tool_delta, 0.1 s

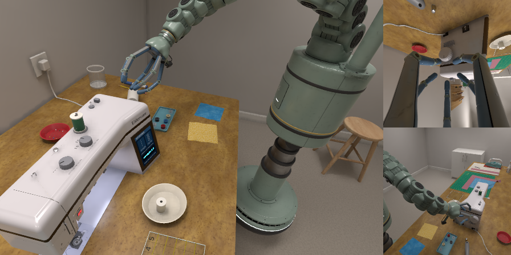R -169 366 672, -50 62 -60, 13 -63 -76, 56, tips 0 -34 191, 32 -10 191, 20 28 192, -20 28 192, -32 -10 191. Camera 1347, 7 62 78, 99 -11 0

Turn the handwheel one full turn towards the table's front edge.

R512483516499500504501t500501501i500500500m500500500r500500500l500500500
